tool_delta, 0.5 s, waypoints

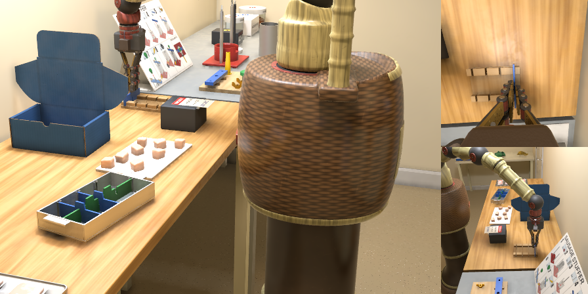R -289 607 2188, 1 100 0, -95 0 32, 3. Camera 673, 0 35 94, 100 -1 0

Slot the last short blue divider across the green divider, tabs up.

R511491437500500500497
